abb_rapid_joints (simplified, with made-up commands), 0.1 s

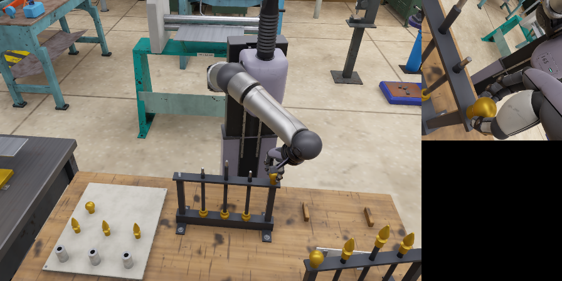R joints 121 3 43 59 153 110 18, 481 -43 227, 1 0 -100, -96 -29 -1, 24, tips 12 17 104, 20 53 105, 5 54 105, -9 36 47. Torso joints 828. Base. Camera 1178 -276 906, -79 6 -61, 7 100 0
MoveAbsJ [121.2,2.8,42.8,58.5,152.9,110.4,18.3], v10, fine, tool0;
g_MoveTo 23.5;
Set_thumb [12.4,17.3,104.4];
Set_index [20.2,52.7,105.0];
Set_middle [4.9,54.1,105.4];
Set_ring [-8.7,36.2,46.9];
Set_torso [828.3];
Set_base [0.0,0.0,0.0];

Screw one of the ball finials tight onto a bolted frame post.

MoveAbsJ [118.6,14.2,49.8,62.2,160.3,100.3,53.9], v500, fine, tool0;
g_MoveTo 8.6;
Set_thumb [14.6,35.1,100.3];
Set_index [18.6,44.1,102.3];
Set_middle [4.9,43.6,101.6];
Set_ring [-8.7,36.3,46.9];
Set_base [0.1,0.1,0.0];
